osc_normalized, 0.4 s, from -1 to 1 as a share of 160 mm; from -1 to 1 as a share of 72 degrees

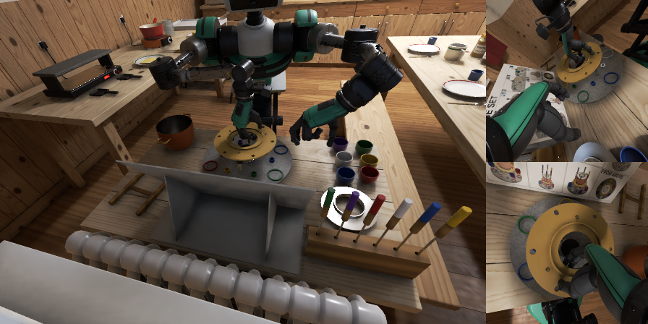R 488 12 808, -40 42 -82, 57 -58 -58, 28, tips 15 26 124, 24 69 125, 6 69 125, -10 41 61, -22 39 55. L 652 182 884, -1 0 -100, 18 98 0, 70, tips 15 -4 125, 24 -89 125, 6 -89 125, -10 -40 66, -22 -39 60. Base. Camera 1156 61 1261, -73 -12 -67, -9 99 -7

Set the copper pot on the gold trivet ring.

[0.061, -0.025, -0.005, 0.000, 0.000, 0.000, 0.41, 0.000, 0.000, 0.000, 0.000, 0.000, 0.000, 0.000, -0.008, 0.003, 0.000, 0.002, 0.015, -0.003, 0.001, 0.017, 0.000, 0.000, 0.000, 0.000, 0.000, 0.000, -0.46, 0.000, 0.000, 0.000, 0.000, 0.000, 0.000, 0.000, 0.000, 0.000, 0.000, 0.000, 0.000, 0.000, 0.000, 0.000, 0.000, 0.000, 0.000]
